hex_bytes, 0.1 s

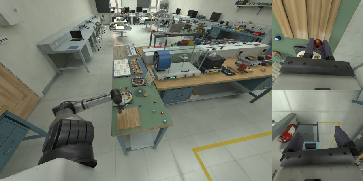R 373 273 -489, 0 100 0, -36 0 93, 94. L -136 676 465, 9 100 1, -99 10 -7, 24. Base. Head 69 45. Camera 752, 0 70 71, 100 0 0

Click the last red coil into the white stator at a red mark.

8008008008008008000007277DF8077DE8229D8FFF800800800800800
